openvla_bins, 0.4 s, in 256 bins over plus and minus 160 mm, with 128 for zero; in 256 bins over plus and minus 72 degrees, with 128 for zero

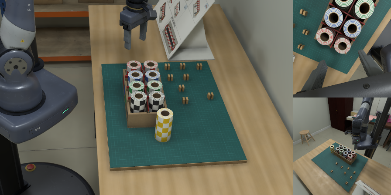R -38 -188 1467, -5 77 63, -62 47 -63, 66. Base. Camera 1861, 6 -77 -63

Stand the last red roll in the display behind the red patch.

done
